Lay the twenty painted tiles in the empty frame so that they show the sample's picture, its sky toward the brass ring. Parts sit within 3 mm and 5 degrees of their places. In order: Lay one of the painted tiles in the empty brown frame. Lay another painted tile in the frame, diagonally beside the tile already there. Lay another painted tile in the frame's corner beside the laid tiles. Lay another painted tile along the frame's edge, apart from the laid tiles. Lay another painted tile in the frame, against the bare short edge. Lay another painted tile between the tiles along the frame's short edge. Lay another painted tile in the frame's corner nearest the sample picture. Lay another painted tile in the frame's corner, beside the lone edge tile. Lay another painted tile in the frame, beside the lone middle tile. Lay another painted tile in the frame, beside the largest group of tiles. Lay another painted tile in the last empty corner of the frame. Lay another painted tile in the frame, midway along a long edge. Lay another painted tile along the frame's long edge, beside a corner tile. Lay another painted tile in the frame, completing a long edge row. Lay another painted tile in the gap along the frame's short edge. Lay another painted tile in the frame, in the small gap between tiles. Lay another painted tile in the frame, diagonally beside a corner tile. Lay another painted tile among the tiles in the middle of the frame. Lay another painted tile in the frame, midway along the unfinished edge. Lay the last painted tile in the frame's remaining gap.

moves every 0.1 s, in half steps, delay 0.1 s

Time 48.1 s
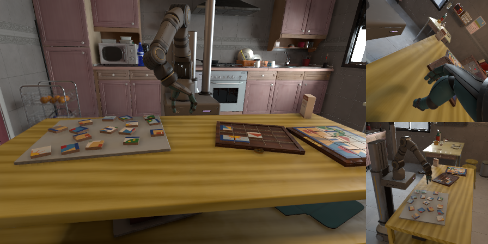C519 R495551436499600500599501515051t512507604i518571606m503570605e495461490

R367504550502474498500
R379512545500476498500
R395520540500478498500
R420522530502484500500
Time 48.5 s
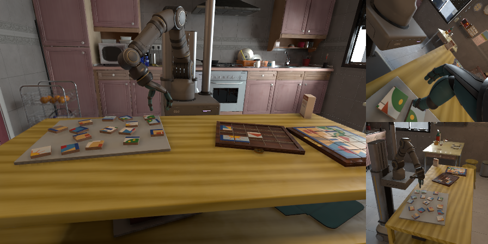C519 R473553445501600499595499530051t512507604i518571606m503570605e488464487

R445520520502488500500
R473518510
R488516505
R498510500
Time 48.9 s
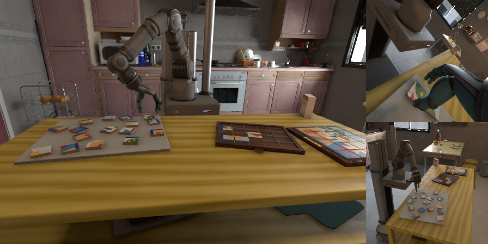C519 R465556448501600500594499535051t512507604i518571606m503570605e484467484

hold
hold
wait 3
R502500500
hold
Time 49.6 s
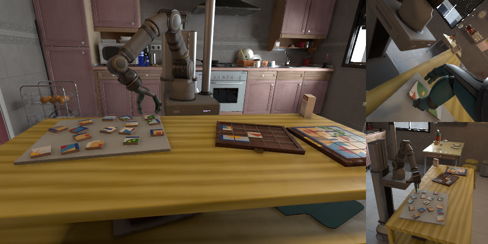C519 R465557448501600500594499535051t512507604i518571606m503570605e484467484

hold
hold
R502502496
R502506494500502500500
R502516494
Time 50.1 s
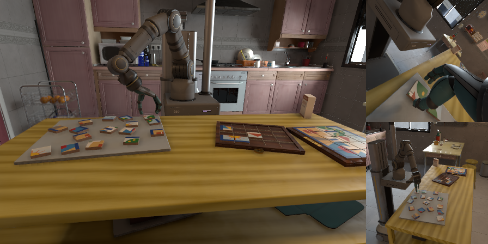C519 R466557447501600500594499534051t512507604i518571606m503570605e484467483

R500524498
R500524500
R498518500
hold
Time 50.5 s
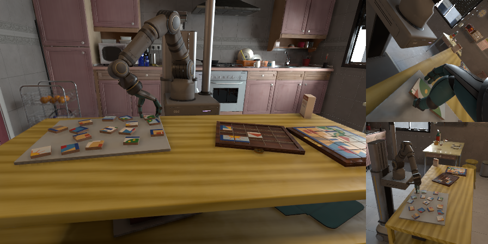C519 R466561447501600500594499534051t512507604i518571606m503570605e483468482

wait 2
R500502500t500504500i500498500m500497500
Rt500506500i500493500m500495500
Ri500490500
Rt500505500i500495500m500495500
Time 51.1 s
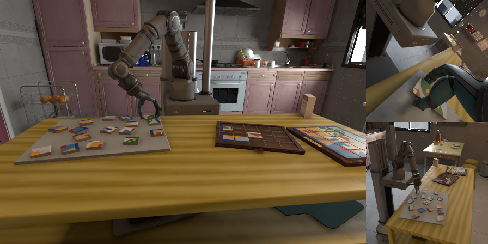C519 R466562447501600500594499534043t512510604i518566606m503567605e483468482

Rt500501500i500498500m500495500
R500500498i500498500m501500500
R500486498t501505499i500495499m500500499
R504472498
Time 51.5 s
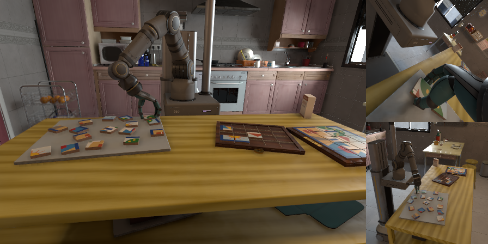C519 R466560447501600500594499534041t512510604i518564606m503565605e483468482

R519460492500502500500t501506500m500498500
R541460483500506500500m500498500
R574460468500510498500
R599464458500512498500t500506500
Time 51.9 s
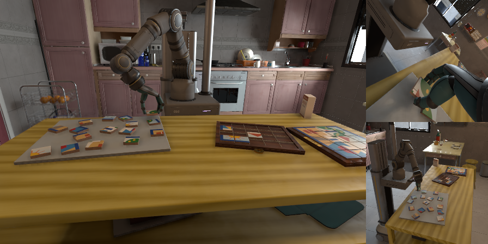C519 R472554444501600500595499531041t513511605i518564605m503565605e487465485

R622474448500514498500
R634488444502516498500
R640498441502518498500
R640500441500518498500
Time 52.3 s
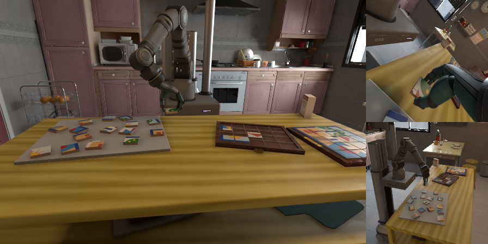C519 R499551433502600501598498520041t512511605i518564605m503565605e494463487

R640500441498520498500
R640498441498518496500e541508485
R640500439500518496500
R640500439500518498500
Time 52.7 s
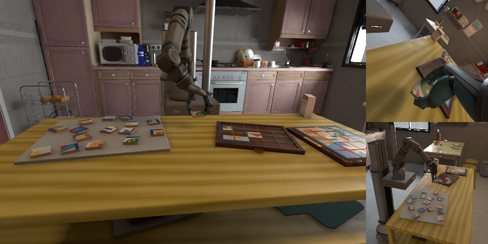C519 R522551424503600501599497511041t512511605i518564605m503565605e501464484

R640500439500520498500
R640500441498520498500
R642500441498518496500
R640500441498518498500
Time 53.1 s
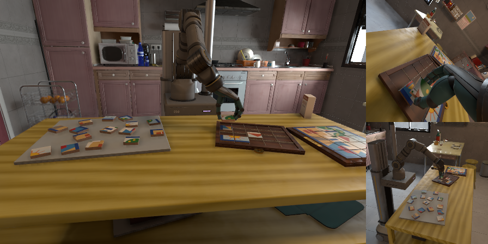C519 R551551413504600500600496498041t512511605i518564605m503565605e508468479

R640500439498518498500
R638504441498518498500
R626514446498516496500
R607526454498514496500
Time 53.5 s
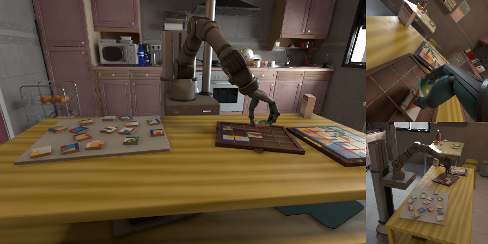C519 R576552403505600500599495487041t512511605i518564605m503565605e519478472

R577530464498512498500
R552526476
R525520486
R510516493
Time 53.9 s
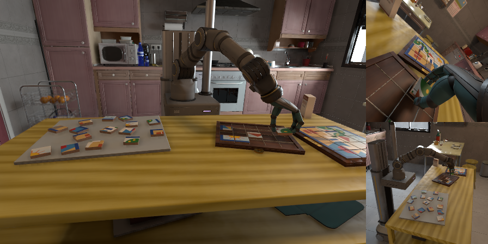C519 R585557399505600499598495483041t512511605i518564605m503565605e525486468

R500510496
hold
hold
hold
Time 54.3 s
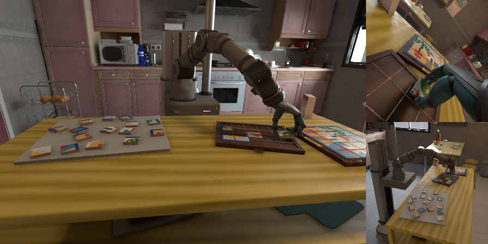C519 R585558399505600499598495483041t512511605i518564605m503565605e525487468

R498498500500502500500
hold
R498502500
R498506500498502498500
R498510500
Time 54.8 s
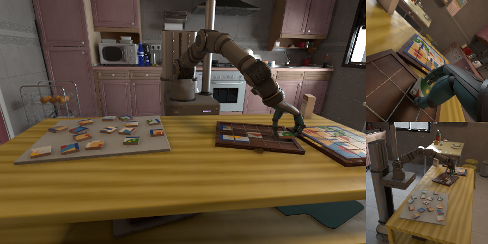C519 R585559399506600499598494482041t512511605i518564605m503565605e525487468

R498512502
R498510500
hold
hold
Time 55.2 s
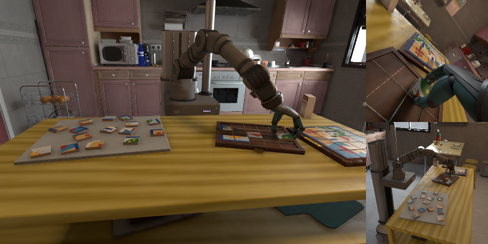C519 R585561399506600498598494481041t512511605i518564605m503565605e525487468

hold
hold
hold
R498498502
R496498502
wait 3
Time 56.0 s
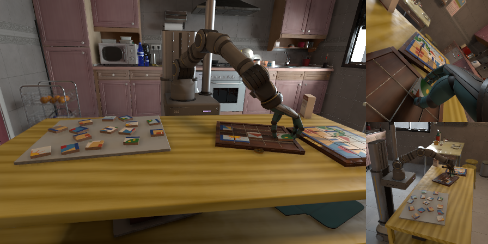C519 R585560399506600498598494481041t512511605i518564605m503565605e525487468

R500500500t500504500i500497500
R500502498498500500500t500501500i500499500m500499500
Rt500499500i500501500m500501500
Rt500499500i500501500m500502500
R498496500t500498500i500502500m500503500
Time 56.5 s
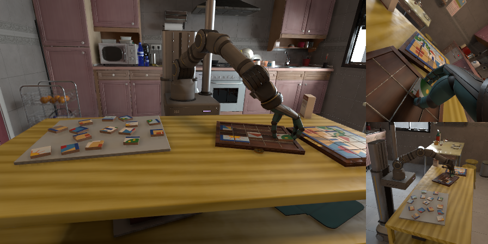C519 R585561399506600497598494481043t512509605i518564605m503565605e525487468

R500492500t500498500i500503500m500503500
R498480500t500497500i500506500m500505500
R496468500500502500500t500499500e507486510
R478464506500506500500
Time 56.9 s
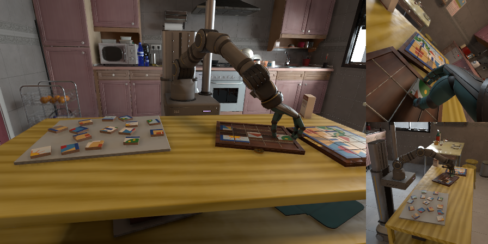C519 R585558399506600497598494481050t512507605i518570605m503570605e525486469

R457466511500510500500
R421468516500518500500
R393468522502526502500
R372478526502532502500
